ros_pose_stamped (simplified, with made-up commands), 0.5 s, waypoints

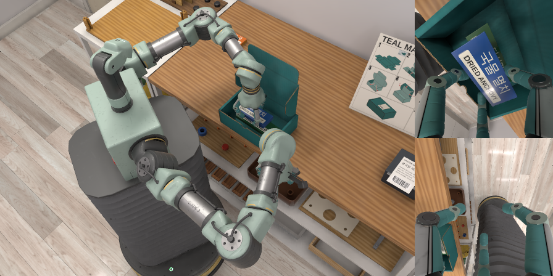R 357 -380 156, 1 0 -100, -100 9 -1, 76, tips 0 -46 146, 40 23 146, -40 23 147. L 440 -57 91, -1 0 -100, 92 39 -1, 62, tips 0 48 147, 28 -21 146, -27 -21 146. Base. Camera 38 -902 1346, 14 55 -83, 91 -41 -12
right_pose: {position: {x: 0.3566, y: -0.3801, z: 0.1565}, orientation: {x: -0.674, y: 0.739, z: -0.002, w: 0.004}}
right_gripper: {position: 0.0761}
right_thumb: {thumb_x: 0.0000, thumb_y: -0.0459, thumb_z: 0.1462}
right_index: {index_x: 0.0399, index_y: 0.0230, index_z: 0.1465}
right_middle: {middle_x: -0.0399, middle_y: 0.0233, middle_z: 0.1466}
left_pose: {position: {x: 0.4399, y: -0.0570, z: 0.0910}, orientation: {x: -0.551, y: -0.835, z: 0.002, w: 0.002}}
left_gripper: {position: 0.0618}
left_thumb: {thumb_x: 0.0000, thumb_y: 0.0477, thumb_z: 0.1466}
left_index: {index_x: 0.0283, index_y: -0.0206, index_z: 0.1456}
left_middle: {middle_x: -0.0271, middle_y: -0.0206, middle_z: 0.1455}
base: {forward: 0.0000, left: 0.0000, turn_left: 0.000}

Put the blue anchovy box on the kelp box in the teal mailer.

right_pose: {position: {x: 0.3566, y: -0.3797, z: 0.1565}, orientation: {x: -0.674, y: 0.739, z: -0.002, w: 0.004}}
right_gripper: {position: 0.0760}
right_thumb: {thumb_x: 0.0000, thumb_y: -0.0465, thumb_z: 0.1462}
right_index: {index_x: 0.0400, index_y: 0.0228, index_z: 0.1464}
right_middle: {middle_x: -0.0400, middle_y: 0.0238, middle_z: 0.1467}
left_pose: {position: {x: 0.4489, y: -0.0567, z: 0.0390}, orientation: {x: -0.555, y: -0.832, z: 0.001, w: 0.000}}
left_gripper: {position: 0.0474}
left_thumb: {thumb_x: 0.0000, thumb_y: 0.0331, thumb_z: 0.1443}
left_index: {index_x: 0.0230, index_y: -0.0133, index_z: 0.1437}
left_middle: {middle_x: -0.0212, middle_y: -0.0122, middle_z: 0.1435}
base: {forward: 0.0000, left: -0.0004, turn_left: 0.000}
